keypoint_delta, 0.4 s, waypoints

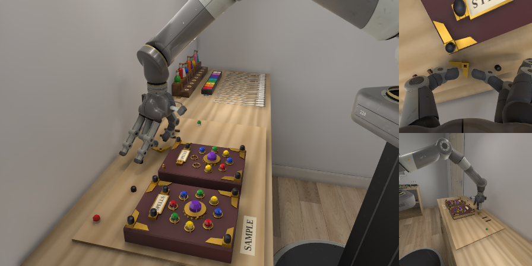R -116 458 785, 0 100 0, -60 0 -80, 25, tips 0 -26 158, 30 123 159, 0 23 160, -30 125 157. Base. Camera 502, 1 47 88, 100 -3 0

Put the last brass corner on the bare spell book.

R501526501495500495500500503t500501500i500503497m500499500r500500500 B500500500
